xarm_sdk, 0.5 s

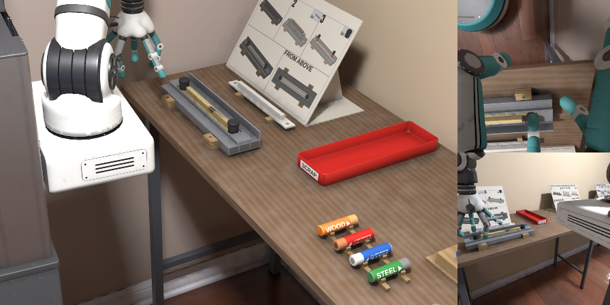R 310 492 985, -1 0 -100, 80 60 0, 83, tips 0 -56 147, 112 -37 130, 27 38 147, -27 38 147, -112 -36 130. Camera -212 -1262 1812, 35 78 -51, 92 -40 2
arm.set_servo_cartesian([310.0, 492.2, 985.4, -179.8, -0.3, 126.5])
arm.set_gripper_position(446)
arm.move_thumb(0.0, -55.9, 147.0)
arm.move_index(111.9, -36.5, 130.0)
arm.move_middle(27.0, 37.5, 147.1)
arm.move_ring(-27.2, 37.5, 147.1)
arm.move_little(-112.0, -36.5, 130.0)

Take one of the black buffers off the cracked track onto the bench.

arm.set_servo_cartesian([405.4, 491.7, 972.9, -180.1, -0.1, 105.1])
arm.set_gripper_position(273)
arm.move_thumb(0.0, -36.3, 146.1)
arm.move_index(113.3, -37.0, 129.1)
arm.move_middle(17.7, 24.7, 146.2)
arm.move_ring(-18.0, 24.9, 146.2)
arm.move_little(-113.3, -37.0, 129.1)
